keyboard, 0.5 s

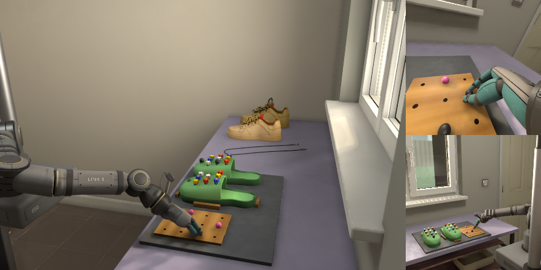R -24 584 853, 47 81 35, 60 0 -80, 6, tips 13 26 106, 13 53 106, 6 36 62. Base. Camera 617, 0 33 94, 100 1 0

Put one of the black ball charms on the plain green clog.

> d3 r26 w13 x6 thumb 0 3 -1 index 1 -3 -1 middle 0 0 -5
